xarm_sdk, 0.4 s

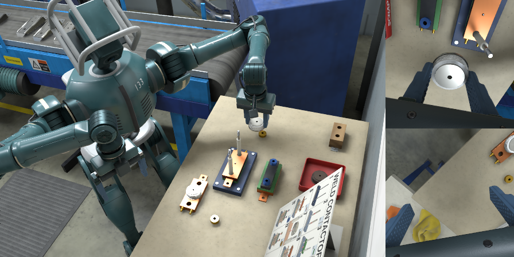R 385 -158 277, 0 0 -100, 0 100 0, 110. L 385 318 192, -5 10 -99, -87 -50 0, 48. Base. Camera 1063 -327 1076, -62 37 -69, 59 80 -11
right.set_servo_cartesian([385.5, -157.6, 276.6, -180.0, 0.0, -180.0])
right.set_gripper_position(850)
left.set_servo_cartesian([385.1, 317.6, 191.7, -180.0, 6.3, -60.1])
left.set_gripper_position(370)
base.move(0.0, 0.0, 0.0)

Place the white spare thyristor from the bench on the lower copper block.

right.set_servo_cartesian([385.4, -157.8, 276.5, -180.0, 0.0, -180.0])
left.set_servo_cartesian([376.2, 238.2, 212.3, -180.0, 6.3, -60.1])
left.set_gripper_position(295)
base.move(-0.1, 0.0, 0.0)
